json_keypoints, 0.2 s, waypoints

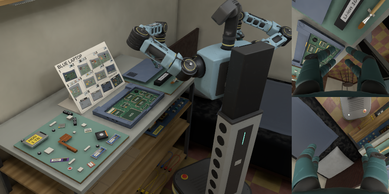R 301 -292 1043, 0 0 -100, 20 98 0, 112, tips 19 -66 131, 19 66 131, -19 66 131, -19 -66 131. L 399 186 1000, -17 10 -98, -43 -90 -1, 24, tips 19 20 131, 19 -20 131, -19 -20 131, -19 20 131. Base. Camera -928 985 1740, 75 -40 -53, -47 -88 0
{"right": {"points": [300.5, -291.3, 1162.9, 287.5, -356.1, 1043.0, 313.6, -227.0, 1042.8], "thumb": [18.6, -65.9, 131.1], "index": [18.6, 65.7, 131.2], "middle": [-18.6, 65.7, 131.2], "ring": [-18.6, -65.7, 131.2]}, "left": {"points": [419.9, 174.2, 1117.2, 389.7, 165.8, 999.4, 408.4, 205.4, 999.9], "thumb": [18.6, 20.3, 131.2], "index": [18.6, -19.7, 131.4], "middle": [-18.6, -19.7, 131.2], "ring": [-18.6, 20.0, 131.2]}, "base": [0.0, 0.0, 0.000]}

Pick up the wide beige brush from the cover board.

{"right": {"points": [300.5, -291.9, 1162.7, 287.5, -356.4, 1042.7, 313.5, -227.3, 1042.7]}, "left": {"points": [444.6, 79.9, 1078.4, 403.3, 86.9, 963.9, 432.3, 119.9, 963.8], "thumb": [18.6, 19.8, 131.6], "index": [18.6, -20.0, 131.5], "middle": [-18.6, -20.0, 131.5], "ring": [-18.6, 20.3, 131.5]}, "base": [-0.3, 0.1, 0.000]}
